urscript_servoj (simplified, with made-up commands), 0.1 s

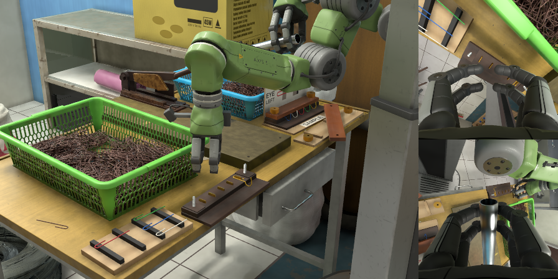R joints -41 -30 83 72 152 164 68, 226 145 280, -45 46 -77, -11 83 55, 0, tips 18 -6 146, 18 3 144, -18 4 144, -18 -4 145. L joints 91 -44 59 94 55 -140 107, 76 464 91, 1 1 -100, 81 -59 0, 16, tips 18 16 130, 18 -16 130, -18 -16 130, -18 16 131. Torso joints 730. Base. Camera -819 983 621, 79 -46 -41, -51 -86 -1
right: servoj([-0.7242, -0.5182, 1.4437, 1.2590, 2.6569, 2.8572, 1.1910])
right: rq_move(255)
right: set_thumb([0.018, -0.006, 0.146])
right: set_index([0.018, 0.003, 0.144])
right: set_middle([-0.018, 0.004, 0.144])
right: set_ring([-0.018, -0.004, 0.145])
left: servoj([1.5952, -0.7623, 1.0314, 1.6491, 0.9522, -2.4483, 1.8669])
left: rq_move(222)
left: set_thumb([0.018, 0.016, 0.130])
left: set_index([0.018, -0.016, 0.130])
left: set_middle([-0.018, -0.016, 0.130])
left: set_ring([-0.018, 0.016, 0.131])
set_torso([0.730])
set_base([0.000, 0.000, 0.0000])

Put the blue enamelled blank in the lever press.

right: servoj([-0.7268, -0.5167, 1.4505, 1.2521, 2.6506, 2.8620, 1.1919])
right: set_thumb([0.018, 0.026, 0.124])
right: set_index([0.018, -0.035, 0.114])
right: set_middle([-0.018, -0.036, 0.111])
right: set_ring([-0.018, 0.037, 0.112])
left: servoj([1.6368, -0.5880, 1.0573, 1.4436, 0.8892, -2.3700, 2.0729])
